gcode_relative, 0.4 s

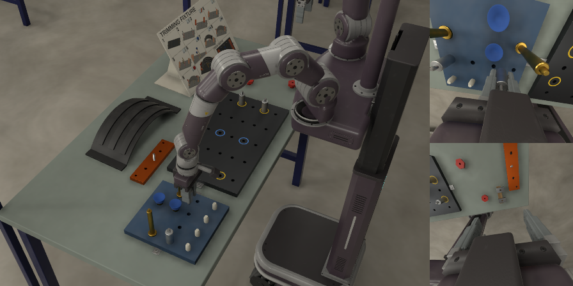R 301 -422 302, 0 -1 -100, 0 -100 1, 94. L 345 475 87, 0 1 -100, 0 -100 -1, 24. Base. Camera -200 1361 1320, 33 -64 -69, -89 -45 0

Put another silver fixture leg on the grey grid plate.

T1 G91 G1 X0.3 Y-0.2 Z-0.2
T2 G91 G1 X35.7 Y-89.2 Z-0.3 A0.0 B0.0 C0.0 S13.2
